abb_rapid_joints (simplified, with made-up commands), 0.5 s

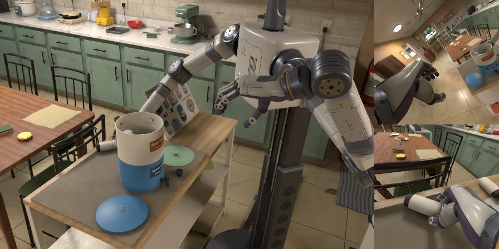R joints 43 39 -87 52 10 -48 158, 606 -466 839, 50 5 -86, 11 -99 1, 26, tips 15 18 125, 15 74 125, 7 44 67, -10 41 59, -22 41 53. L joints -2 69 52 108 114 -89 -24, 394 429 1433, 30 -28 -91, -66 63 -41, 50, tips 15 -14 125, 21 -79 125, 4 -79 125, -13 -80 121, -27 -82 110. Torso joints 923. Base. Camera 718 1021 1776, -29 -82 -49, -95 31 3
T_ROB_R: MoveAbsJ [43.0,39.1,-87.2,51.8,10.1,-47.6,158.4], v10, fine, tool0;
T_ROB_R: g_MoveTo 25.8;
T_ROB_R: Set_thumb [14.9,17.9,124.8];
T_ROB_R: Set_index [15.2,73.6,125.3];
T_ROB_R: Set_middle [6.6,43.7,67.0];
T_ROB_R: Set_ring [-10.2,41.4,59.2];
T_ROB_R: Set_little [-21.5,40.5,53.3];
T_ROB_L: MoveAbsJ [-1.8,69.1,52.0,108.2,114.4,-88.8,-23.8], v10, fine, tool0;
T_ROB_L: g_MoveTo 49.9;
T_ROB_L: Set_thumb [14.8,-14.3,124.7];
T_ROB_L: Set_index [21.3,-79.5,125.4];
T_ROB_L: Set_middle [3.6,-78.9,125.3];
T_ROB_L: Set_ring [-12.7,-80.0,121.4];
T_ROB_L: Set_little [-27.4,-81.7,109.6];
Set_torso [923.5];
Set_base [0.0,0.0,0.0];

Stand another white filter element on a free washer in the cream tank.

T_ROB_R: MoveAbsJ [46.4,41.3,-85.9,56.2,15.8,-51.5,150.7], v80, fine, tool0;
T_ROB_R: g_MoveTo 10.8;
T_ROB_R: Set_thumb [15.0,24.0,124.2];
T_ROB_R: Set_index [15.5,68.1,124.7];
T_ROB_R: Set_middle [6.6,43.7,66.8];
T_ROB_R: Set_ring [-10.5,41.6,59.0];
T_ROB_R: Set_little [-21.2,40.5,53.2];
T_ROB_L: MoveAbsJ [-1.8,69.0,52.0,108.1,114.4,-88.9,-23.9], v10, fine, tool0;
T_ROB_L: g_MoveTo 49.8;
T_ROB_L: Set_thumb [14.7,-14.4,124.7];
T_ROB_L: Set_index [21.3,-79.4,125.4];
T_ROB_L: Set_middle [3.7,-78.6,125.3];
T_ROB_L: Set_ring [-12.6,-80.0,121.6];
T_ROB_L: Set_little [-27.5,-81.8,109.5];
Set_base [-0.2,-0.1,0.0];
